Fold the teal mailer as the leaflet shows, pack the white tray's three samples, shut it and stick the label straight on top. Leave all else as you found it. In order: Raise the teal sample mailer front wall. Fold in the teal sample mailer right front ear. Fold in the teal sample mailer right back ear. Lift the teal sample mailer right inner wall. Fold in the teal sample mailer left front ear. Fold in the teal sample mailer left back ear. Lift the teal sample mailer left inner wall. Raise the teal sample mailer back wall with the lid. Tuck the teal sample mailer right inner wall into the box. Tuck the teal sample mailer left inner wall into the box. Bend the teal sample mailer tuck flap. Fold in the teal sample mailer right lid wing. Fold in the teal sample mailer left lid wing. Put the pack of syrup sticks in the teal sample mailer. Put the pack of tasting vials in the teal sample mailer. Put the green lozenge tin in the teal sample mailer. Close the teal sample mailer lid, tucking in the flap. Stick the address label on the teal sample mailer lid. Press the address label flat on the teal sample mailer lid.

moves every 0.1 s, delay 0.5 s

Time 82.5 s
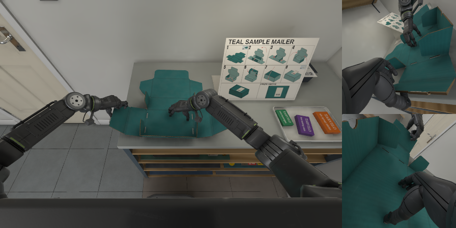C557 R509660348498600501405498532076t513496604i518585606m504586605r490586602l477584588e577608284 L438647347519597512418522447023t516485590i513435592m505463562r492466556l482467551e387591264 E500557

L502517500t498501500
L501507500500500500500
hold
hold
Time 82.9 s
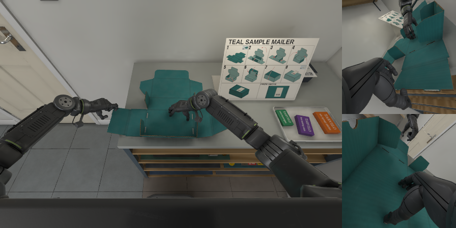C557 R510660348498600501405498532077t513496604i518585606m504585605r490586602l477584588e577608284 L427657348520597512419523447024t516485590i513435592m505463562r492466556l482467551e390596264 E500557

hold
Rt501501500m498503501 L515500500i500500499
L528497499501500498500
L532485499503500496500
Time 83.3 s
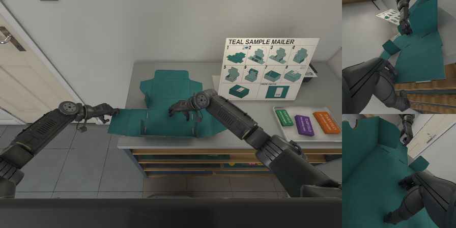C557 R510660348498600501405498532077t513496604i518585606m504585605r490586602l477584588e577608284 L427663348521597513419524447025t513486590i513435592m505463562r492466556l482467551e392597265 E500557

L527472499504500494500
L523460499503501495500
L523455499502502497500
L528454499501504499500
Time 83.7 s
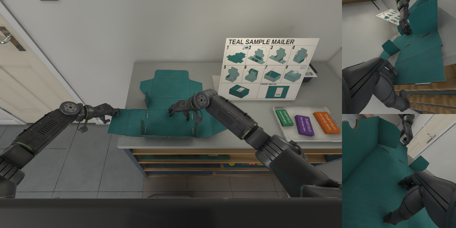C557 R510660348498600501405498532077t513496604i518585606m503585605r490586602l477584588e577608284 L430662347521597513419525447025t513486590i513435591m505463562r492466556l482467551e392598265 E500557

L531455499500505500500e490481509
L535457498499506500500
Rt502501500 L537461498498506501500
L539466498498506503500t501500500
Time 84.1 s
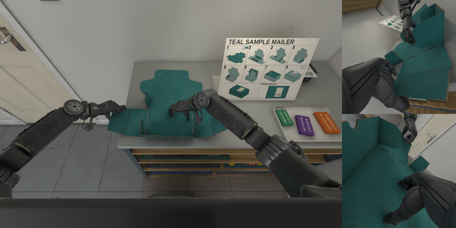C557 R510660348498600501405498532077t513496604i518585606m503585605r490586602l477584588e577608284 L439652347526595516420531449025t513487590i513435591m505463562r492466556l482467551e390595263 E500557

L539472498498506504500i500500501
L536478499498504504500
L529484499
L513485501499499500500t503498499
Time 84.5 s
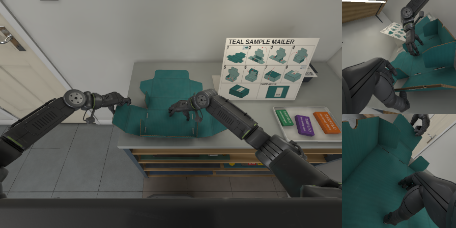C557 R510660348498600501405498532077t513496604i518585606m503585605r490586602l477584588e577608284 L449637347526595515417530453026t512487591i513435591m505463562r492466556l482467551e387590266 E500557

L496484501500497497500t504498499
L485481502501496497500r500501499
Rt502501500 L482480501t502498499
L489480501
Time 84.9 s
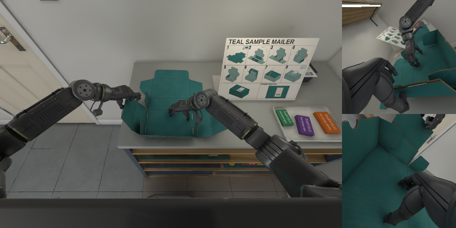C557 R510660348498600501405498532077t513496604i518585606m503585605r490586602l477584588e577608284 L460630346523597512413526457027t511488591i513435592m505463562r492466556l482467551e388588271 E500557

Rm498504500 L497482502
L508486510t499500500
L515489517t498501501
Rm498503501 L514493517
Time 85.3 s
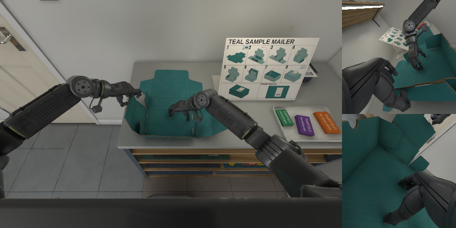C557 R509660348498600501405498532077t513496604i518585606m503585605r490586602l477584588e577608284 L459625346524596512415527455025t515487590i513435592m505463562r492466556l482467551e388587271 E500557

hold
hold
Ri499500499
hold
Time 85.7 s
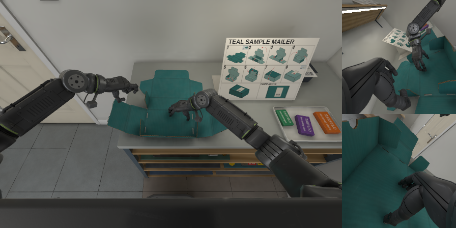C557 R510660348499600501405499532077t513496604i518585606m503586605r490586602l477584588e577608284 L459618348524596513415528454024t514486590i513435592m505463562r492467555l482467551e388585273 E500557

Ri500501499
Ri500501500
hold
hold
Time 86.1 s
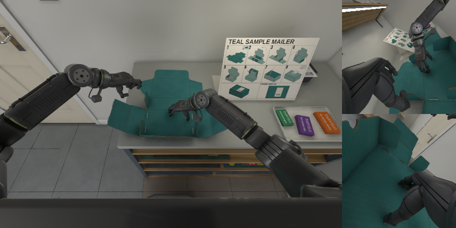C557 R509660348499600501405499532077t513496604i518585606m503586605r490586602l477584588e577608284 L461618351524596513415527454025t514487591i513435592m505463562r492467555l482467551e389585275 E500557

hold
Lt500502504i500496506m500500506r500500502
Rm498503502 Lt501509511i501488512m499494523r500500515l501502506
Lt502517512i502480511m498472538r499489536l500497526
Lt499519508i504483506m498453535r497455544l497473539
Lt500515502i504491501m499459518r498444529l493448528
Lt498508500i503497500m500473504l493453510
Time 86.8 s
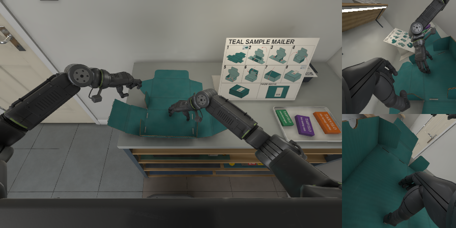C557 R509660348499600501405498532077t513496604i517585605m503585605r490586602l477584588e577608284 L461618351524596513415527454026t513487592i513433594m505464564r492467556l482467551e389585275 E500557

Lt499503499i501499500m501488499r500483499l498474497
Lr500494499l501491496
Ll501494497
Lm500499500
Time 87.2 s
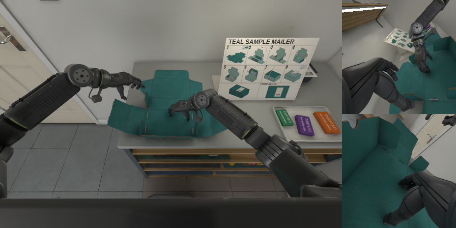C557 R509660348498600501405498532077t513496604i517585605m503585605r490586602l477584588e577608284 L461618351524596513415527454078t514508604i517412604m503423606r489430604l478443591e389585275 E500557

Rm498503501
Lt500498501m500501500
R500502498 L502504505501504502500t500489501i500506501m500507500r500506500l500504502
R498490496t502502501i500499500m498500501r500498500l500499500 L505510510503510505500t500484501i500511501m500512500r500511500l501509504
